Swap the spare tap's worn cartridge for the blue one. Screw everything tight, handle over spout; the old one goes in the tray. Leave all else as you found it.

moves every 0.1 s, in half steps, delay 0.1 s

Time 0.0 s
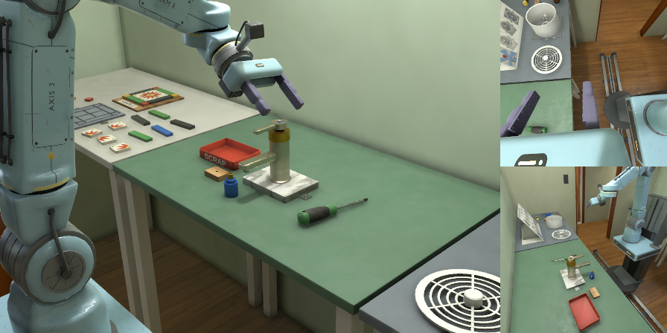C525 R503582476550559436428486432072e428522451

hold
B500503500
B500512500
B500523500
B500534500
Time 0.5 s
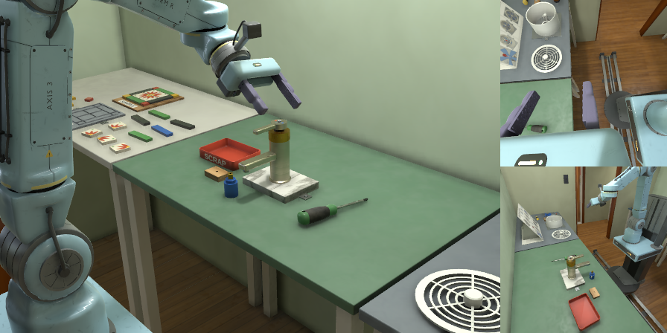C525 R500582479550559436428486432072e425522454

B500544500
B500551500
B500557500
B501561500
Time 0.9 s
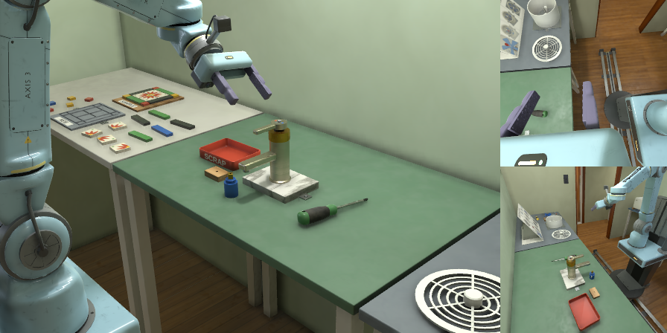C525 R486582496550559436428486432072e411522471

B501563500
B500561500
B500560500
B500554500
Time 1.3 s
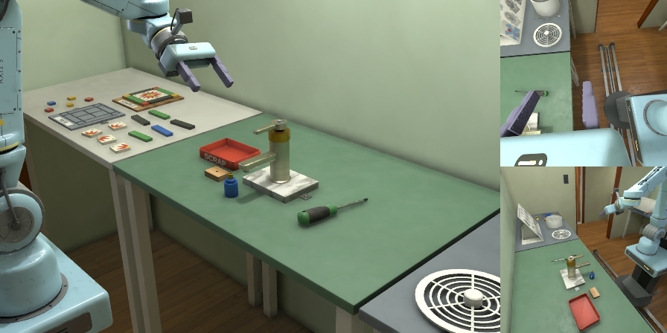C525 R468582517550559436428486432072e393522492

B500546500
B500537500
B500528500
B500517500
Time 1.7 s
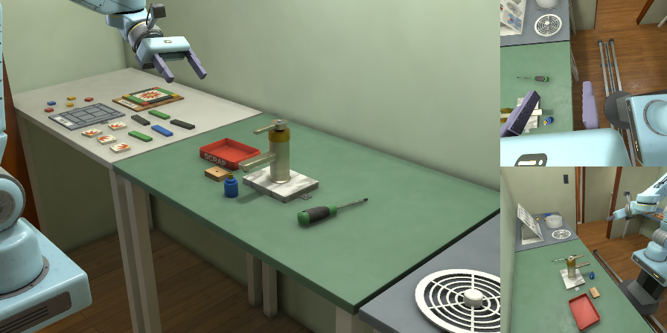C525 R456582530550559436428486432072e382522505

B500506500
hold
hold
hold
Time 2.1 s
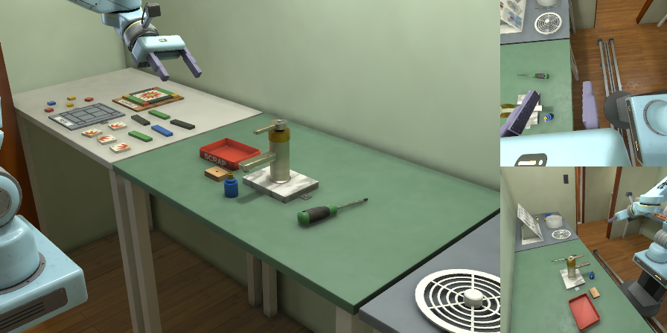C525 R456582531550559436428486432072e381522506

hold
R514508502501494502475
R534516504504488507500
R563532504507478512500
R586548507508468517500
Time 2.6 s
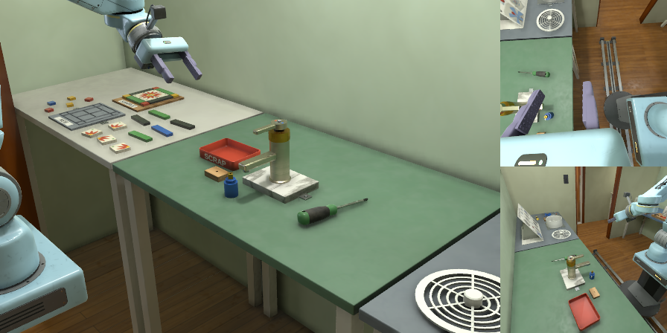C525 R463586532552563443436485425047e384523507

R600560509509460517500
R605564511511456518500
R610568510512454516500
R612570510511454514500
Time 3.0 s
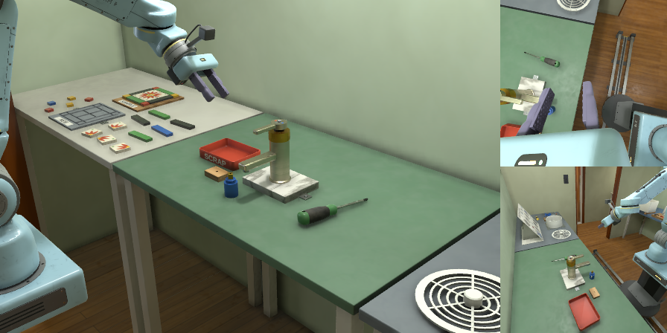C525 R483598533557573462461484409047e396526510

R605568511511454512500
R603570512510452509500
R607572511510450507500
R607574511511450505500
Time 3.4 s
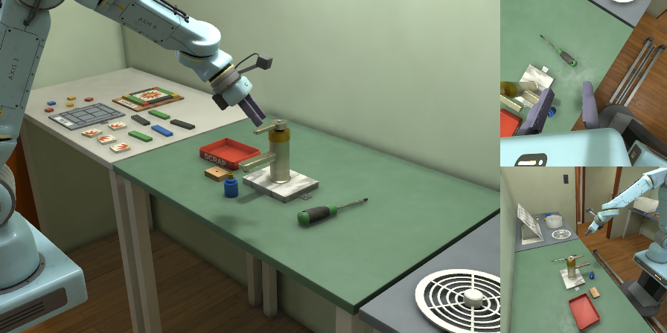C525 R506613535559580488495489401047e416533508

R603574510512450503500
R597574510510452501500
R589576508511454499500
R577570508511458497500e600598411
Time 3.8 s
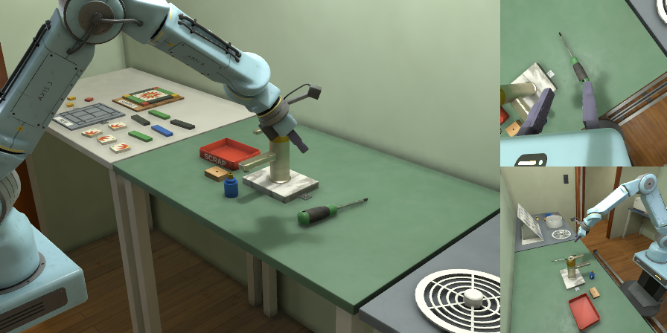C525 R528630537556581515531496405047e440549495

R555554506509468497500e573584422
R530534503505480497500e545558447
R512516503503490497500e521530471
hold
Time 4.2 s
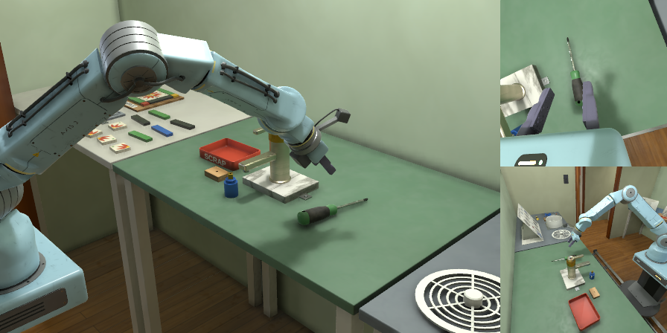C525 R538640538553579531550500413047e450562482

R500500500
hold
hold
hold
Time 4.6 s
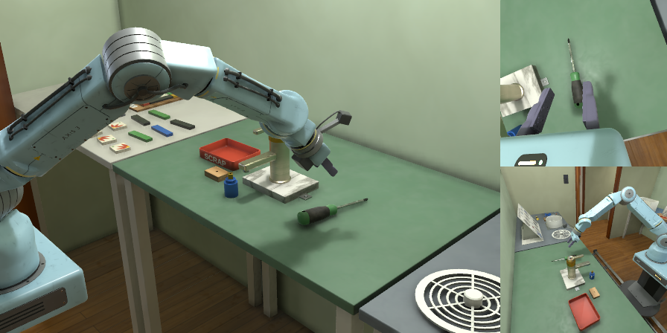C525 R539640538554579531550500413047e451563482

R488516498496500505500
R476538495493498510500e507512492
R463564491491498516500e513520491
R458580487488498519500e515522500
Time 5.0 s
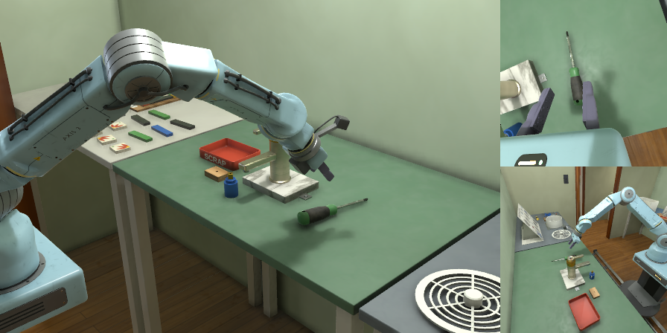C525 R535646537549582529551500414047e452565481

R464572495489498517500
R478550498492498512500
R490524497
R496508499
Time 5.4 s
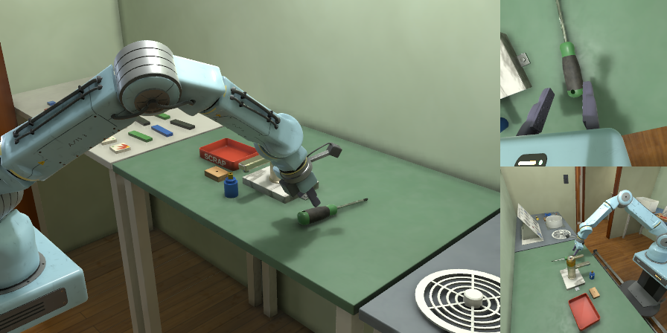C525 R528660536539589524552500415047e455569482

hold
hold
hold
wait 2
R502506501500502500500
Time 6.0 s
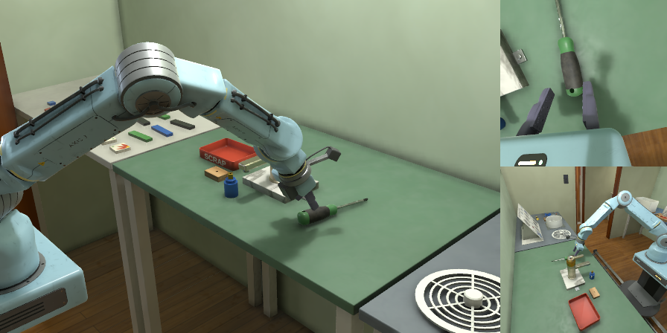C525 R528660536539589524552500415047e455569482

R503516503
R507528506
R508536509500502500500
R506538508
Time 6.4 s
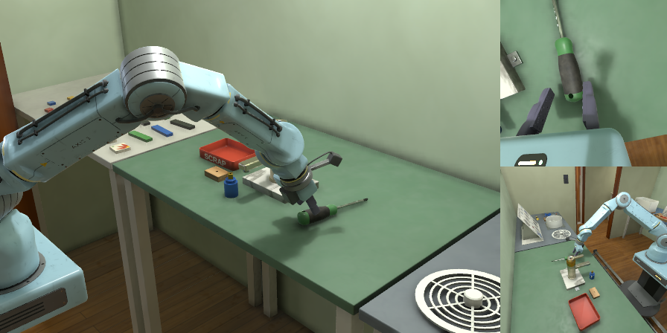C525 R529666537539589523551500414047e457572485

R504534507
R503522505
R501514502
R499504502
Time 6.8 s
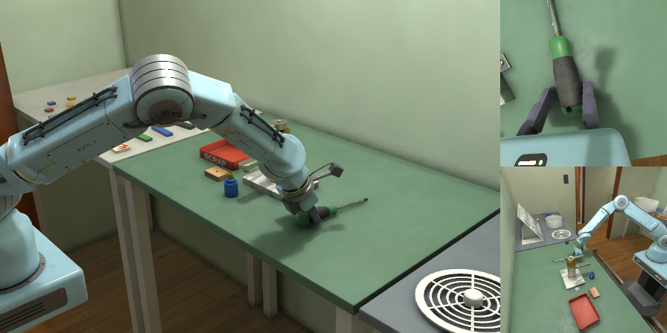C525 R530671538539589523550500414047e459575487

hold
hold
R500500500500500500460
R500500500500500500460
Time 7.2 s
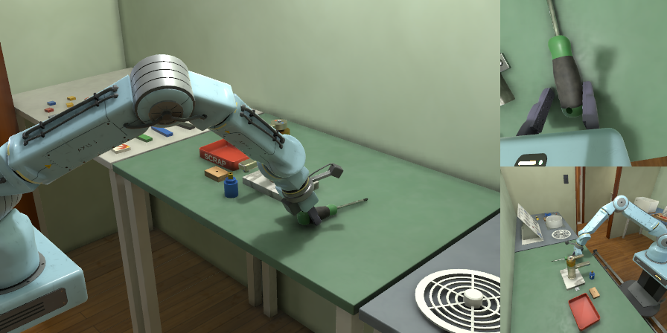C525 R530671538539589523551500414046e459575487

R500500500500500500460
R500500500500500500463
hold
hold
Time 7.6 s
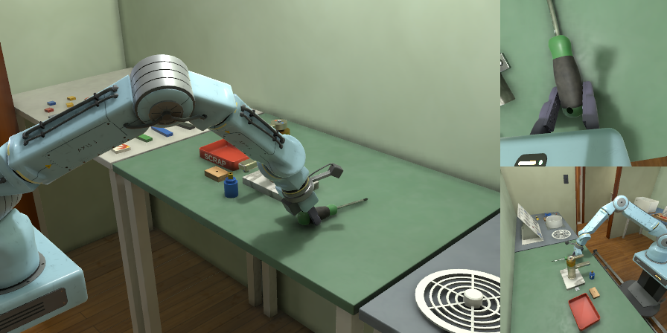C525 R530671538539589523551500414033e459575487

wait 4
R502500499
hold
hold
hold
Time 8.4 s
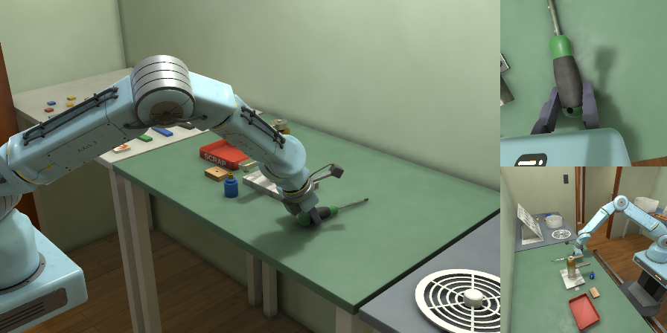C525 R530671538539589523551500414032e459575487

R498494499
R496484499502500501500
R494466498507504504500
R493450496514512508500
R488438498532526520500
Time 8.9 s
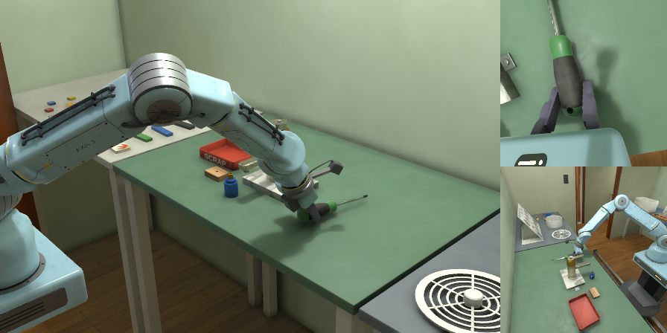C525 R529666538538589525548504413032e457572483

R484434499549540531500
R484436499562550545500
R480442503566554557500
R477444499565556569500
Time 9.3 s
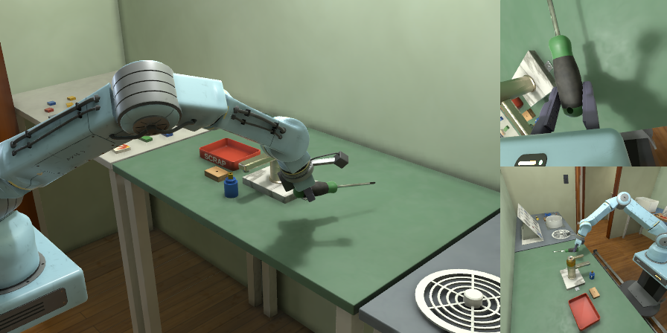C525 R526652538526584548512547413032e455576464

R473442498563552577500
R473444498557546582500
R472446496551540588500
R468446495547534595500
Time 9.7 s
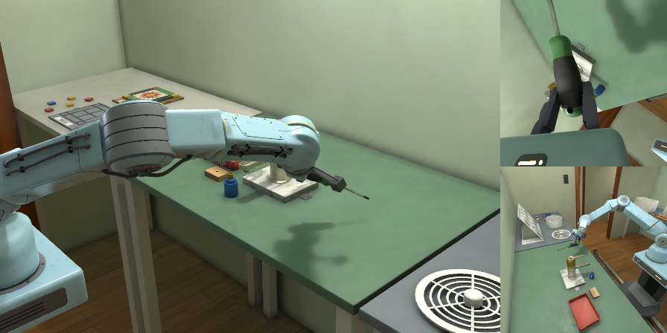C525 R520639538506564577447568449032e453585451

R464448494542528598500
R463456491535520594500
R464468489527512585500
R469488493519506564500
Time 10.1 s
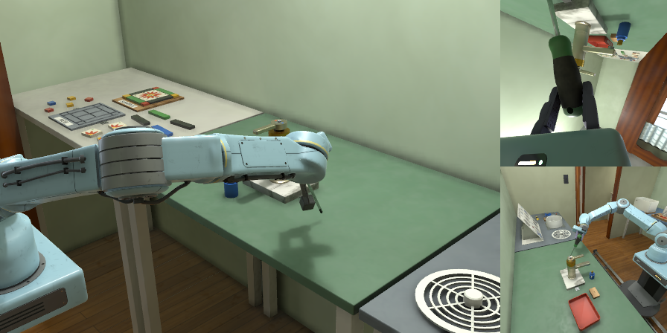C525 R512629536487534593405523479032e452591445

R477508493511502539500
R487518496505500518500
R496520499
R499516502
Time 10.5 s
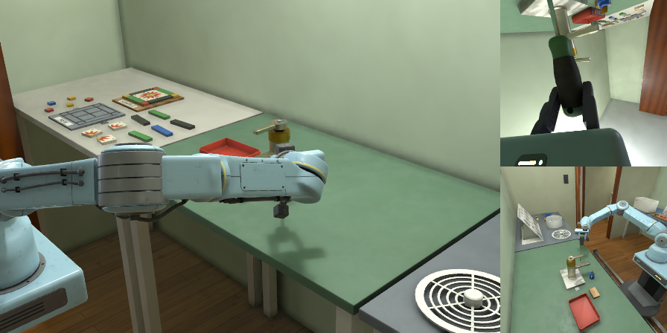C525 R508630535482523596402499481032e453595443

R500510500
hold
hold
hold
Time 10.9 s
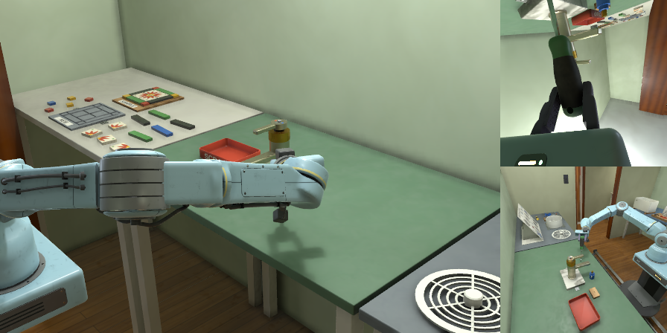C525 R508632535482522596402500481032e453596442

R500506500494500498500
R500506500487500496500
R500508500475500494500
R502508501465500492500
R502510499457500489500
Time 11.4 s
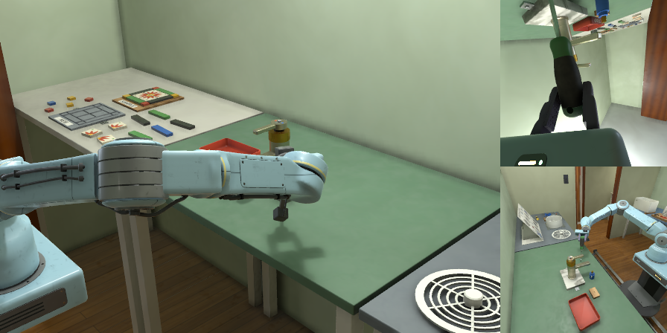C525 R507632535482534592402499481032e452587446

R503510497453500488500
R501510496453500488500
R501510496453500490500
R499510496452500492500
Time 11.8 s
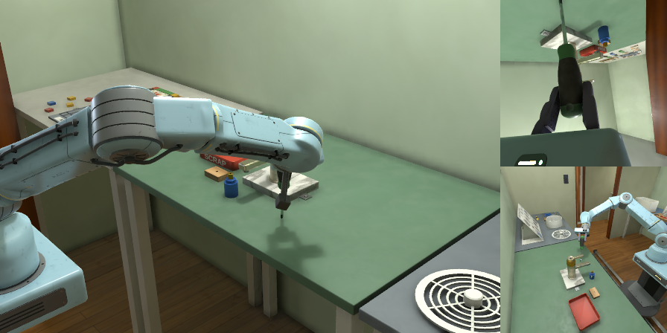C525 R508633534486562577402501481032e449571458

R500510494450500491500
R500512494450500491500
R500510494450500491500
R500510494452500492500
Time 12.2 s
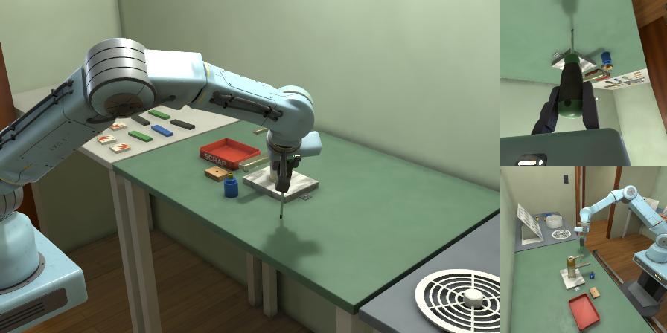C525 R508634533491584553402501482032e446559472

R499506496458498494500
R499500496468498495500
R500490494476500497500
R501480496
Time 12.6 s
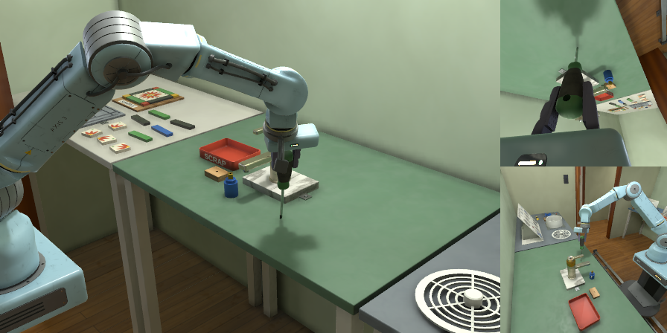C525 R508633532495595531402500481031e443554483

R502470501
R501472498
R500482500
hold
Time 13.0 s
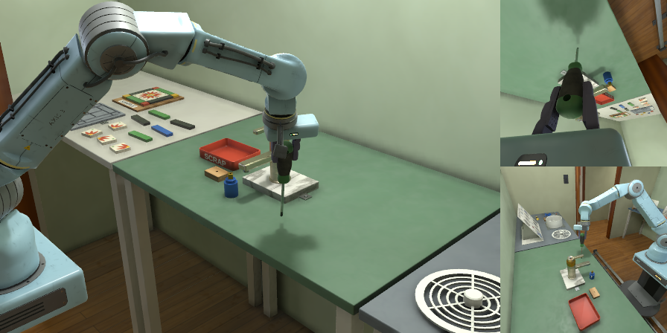C525 R508628532495596527402500481031e442552484

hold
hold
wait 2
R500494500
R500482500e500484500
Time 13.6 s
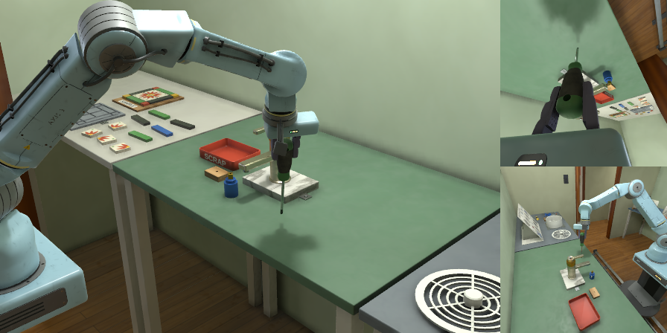C525 R508627532495596527402500481031e442552484

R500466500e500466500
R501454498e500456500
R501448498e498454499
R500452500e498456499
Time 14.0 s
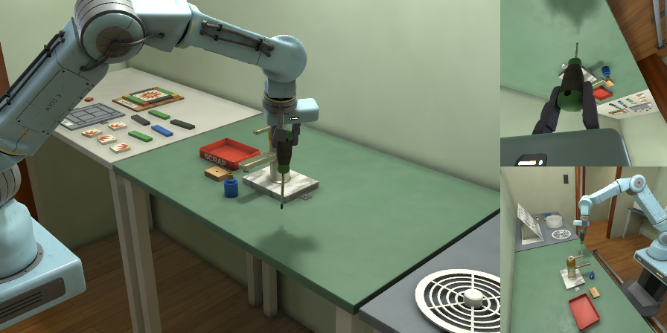C525 R508617532495596527402500481015e441543484

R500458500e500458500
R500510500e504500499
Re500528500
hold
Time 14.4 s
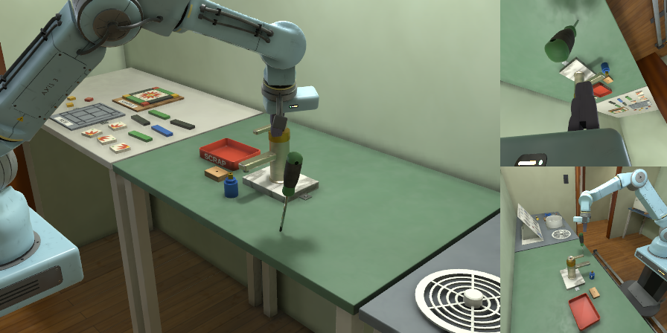C525 R508617532495596527402500481000e442542484

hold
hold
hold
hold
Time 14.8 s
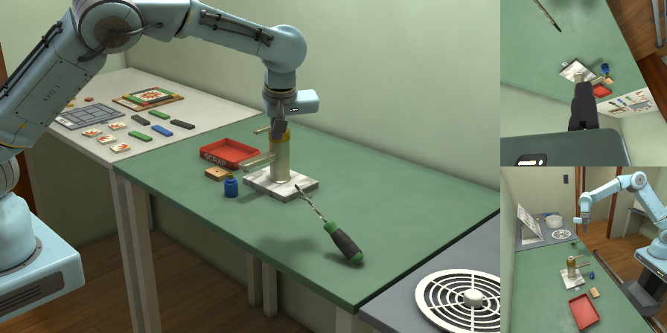C525 R508616532495596527402500481000e441542484

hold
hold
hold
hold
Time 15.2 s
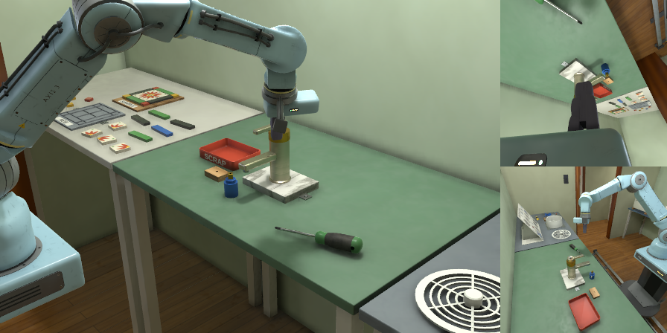C525 R508616532495596527402500481000e441542484

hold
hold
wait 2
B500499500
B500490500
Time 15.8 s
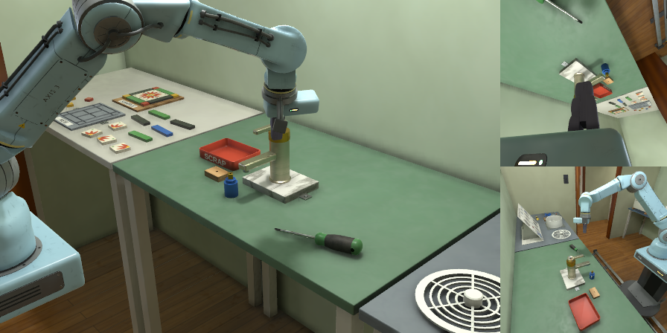C525 R508616532495596527402500481000e441542484

B500475500
B500461499
B500451499
B500449499
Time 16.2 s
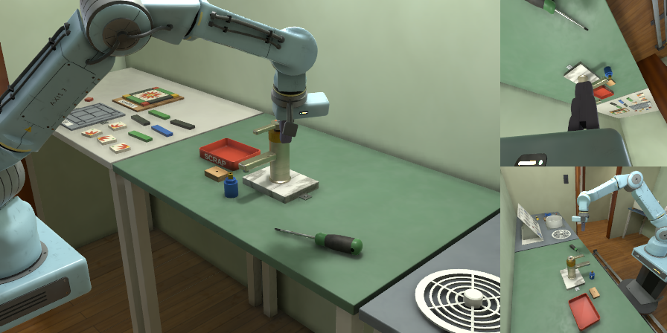C525 R516616523495596527402500482000e451542473

B500453500
B500464500
B500479500
hold
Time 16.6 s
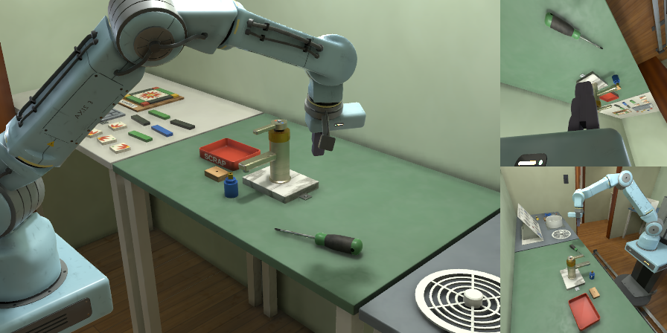C525 R529616508495596527402500482000e462542460

hold
hold
hold
hold
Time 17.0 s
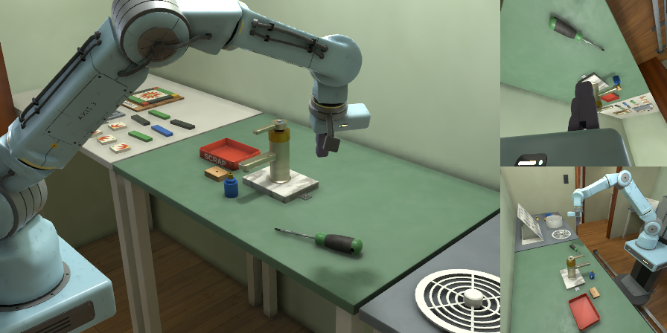C525 R529616508495596527402500482000e462542460

hold
R504500501498510506540
R510502503498524512540
R519512506496544522540
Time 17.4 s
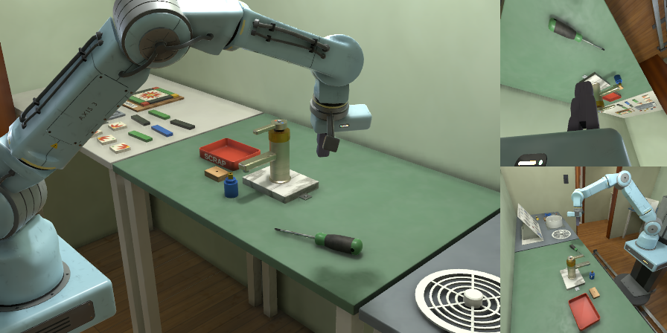C525 R530616508493596527401496490007e463543461

R527526506493564531540
R533548508490578539500
R535564508487586542500
R533574510481590544500
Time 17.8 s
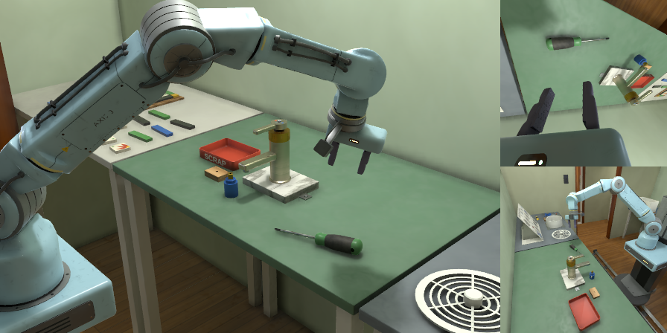C525 R537626509482594528416470546047e473554469

R528574510478588546500
R524574509476588545500
R523576507472586544500
R518578510467588547500
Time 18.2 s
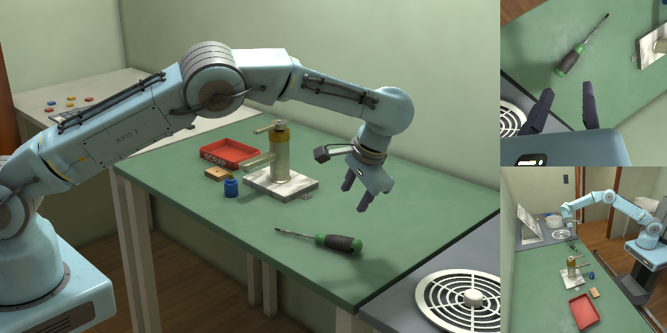C525 R543642511468590528477464590047e483573479

R514578508464582544500
R508572509465574540500
R503562509468566536500
R500544506477546527500
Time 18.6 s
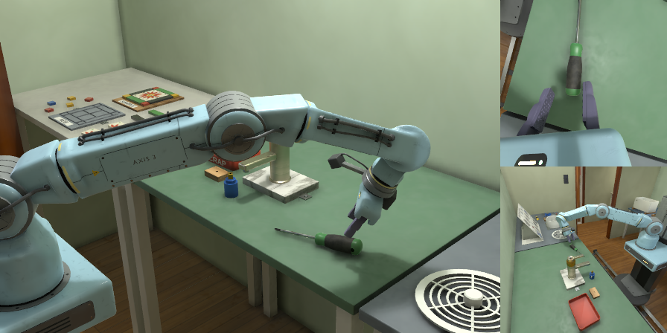C525 R545659514455585528543494590047e489596486

R497528503485528514500
R498512499494512507500
R500502500499504502500
hold
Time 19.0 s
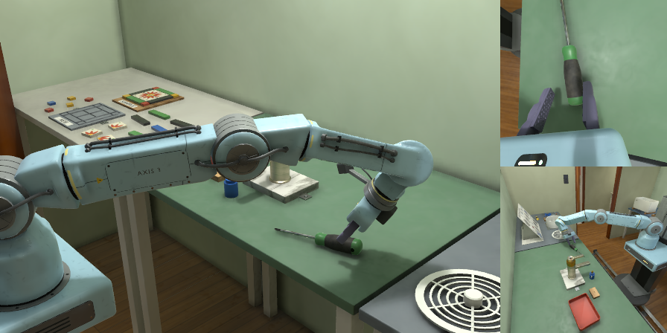C525 R545661514453584528552500586047e490601486

hold
hold
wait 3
R498500501
hold
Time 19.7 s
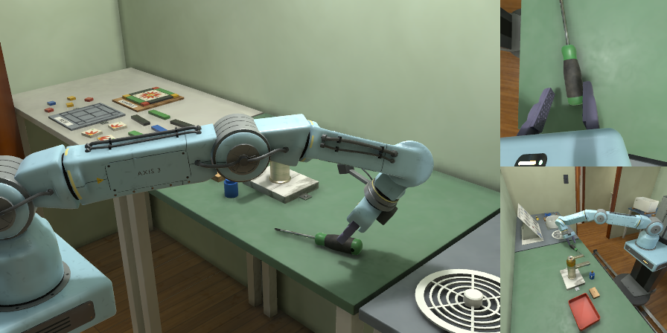C525 R544661514453584528551500586047e490601486

hold
hold
R498504501
R494510505500502500500
R490522505
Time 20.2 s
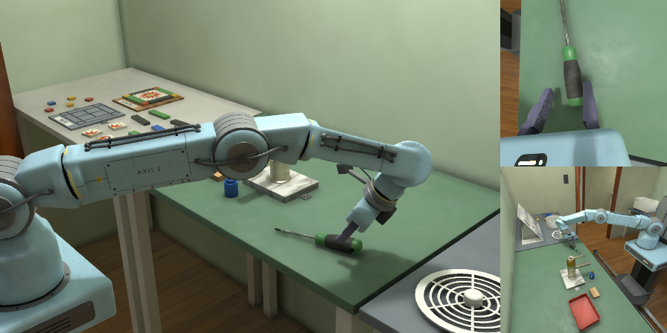C525 R544662514453584528552500586047e489599486

R488530507500502500500
R488530505498502499500
R489526503
R494518500
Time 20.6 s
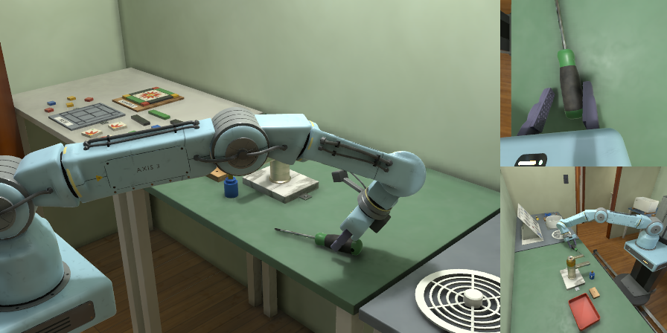C525 R541668516454584529553500585047e489598487

R496510499
R498504499
hold
hold
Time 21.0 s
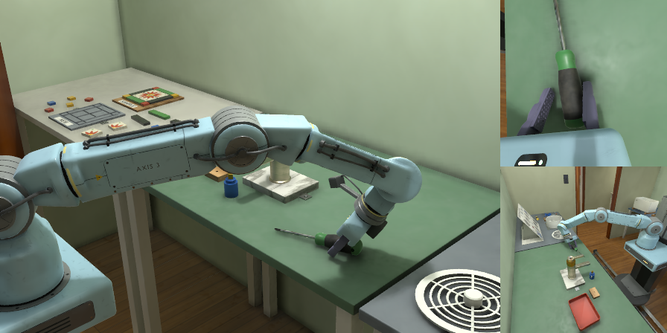C525 R540670516454584529553500585047e489598487

R500500500500500500460
R500500500500500500460
R500500500500500500460
R500500500500500500462
hold
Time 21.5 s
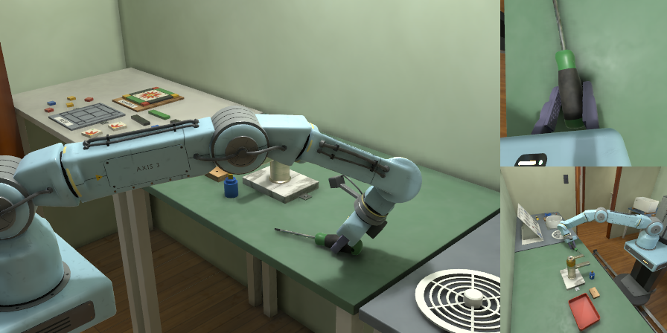C525 R540670515454584528553500585030e489598487

hold
hold
hold
R502494499
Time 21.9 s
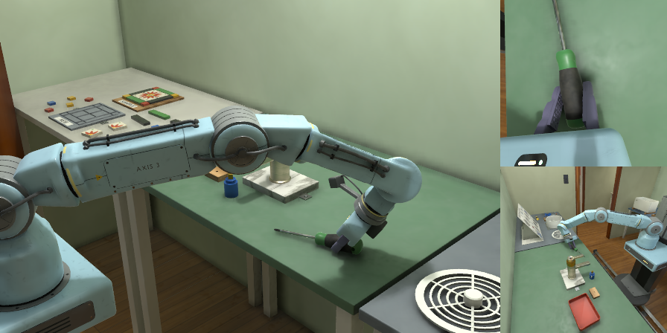C525 R540670516454584528553500585029e489598487

R502484499502500501500
R502466499506494500500
R501450502513484498500
R498440508529466492500
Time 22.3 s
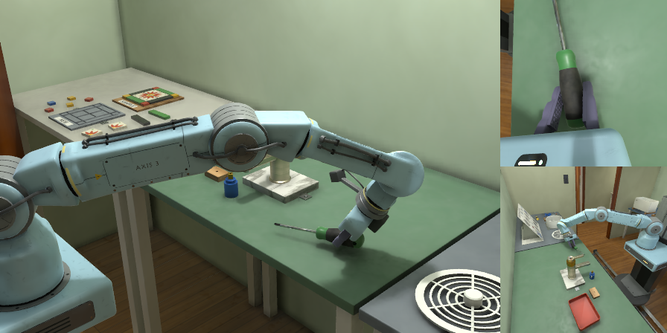C525 R541663516453583530548495588029e489595486

R494440515546450487500
R490444518560438480500
R489454517567432478500
R487454521573430474500
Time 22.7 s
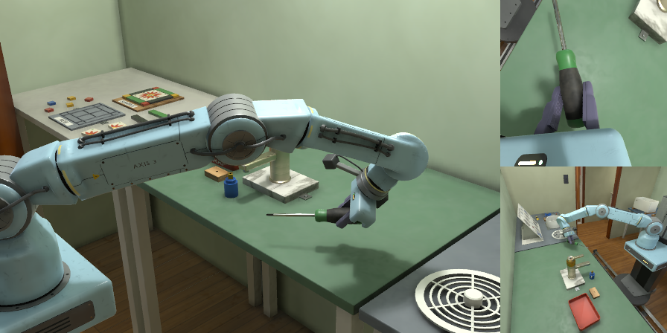C525 R539650520447573543496447585029e489591481

R485456523576432468500
R482456524578434463500
R484456525580438461500
R484456526582440458500
